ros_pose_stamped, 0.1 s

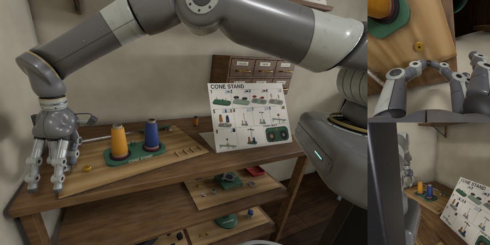R 790 114 839, 0 0 -100, -31 95 0, 9, tips 0 -18 176, 30 102 173, 0 15 178, -30 102 172. Base. Camera 347 447 1170, 24 -89 -38, -96 -28 5
pose: {position: {x: 0.7902, y: 0.1139, z: 0.8391}, orientation: {x: 0.158, y: -0.987, z: 0.002, w: 0.003}}
gripper: {position: 0.0089}
thumb: {thumb_x: 0.0000, thumb_y: -0.0175, thumb_z: 0.1759}
index: {index_x: 0.0303, index_y: 0.1017, index_z: 0.1726}
middle: {middle_x: 0.0000, middle_y: 0.0146, middle_z: 0.1780}
ring: {ring_x: -0.0303, ring_y: 0.1025, ring_z: 0.1723}
base: {forward: 0.0000, left: 0.0000, turn_left: 0.000}

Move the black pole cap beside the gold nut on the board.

pose: {position: {x: 0.7906, y: 0.1190, z: 0.8280}, orientation: {x: 0.165, y: -0.986, z: 0.000, w: 0.001}}
gripper: {position: 0.0000}
thumb: {thumb_x: 0.0000, thumb_y: -0.0146, thumb_z: 0.1749}
index: {index_x: 0.0303, index_y: 0.1037, index_z: 0.1716}
middle: {middle_x: 0.0000, middle_y: 0.0097, middle_z: 0.1770}
ring: {ring_x: -0.0303, ring_y: 0.1045, ring_z: 0.1713}
